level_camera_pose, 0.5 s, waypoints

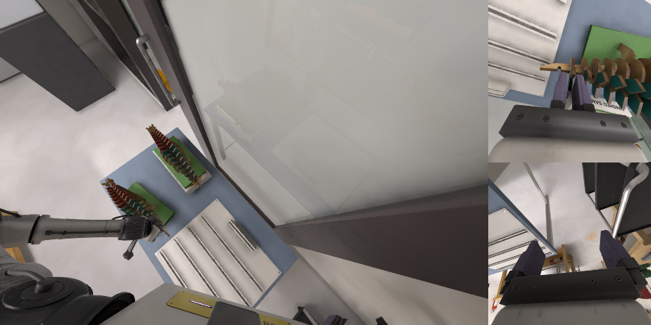R 317 736 -322, -14 95 -28, 60 -14 -79, 94. L -379 807 12, 0 100 0, -81 0 58, 13. Camera 980, 0 93 37, 100 0 0
R579684170486595472560486421094 L405702253500600500419500558013

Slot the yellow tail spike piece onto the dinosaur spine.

L414695239498600498439501579013
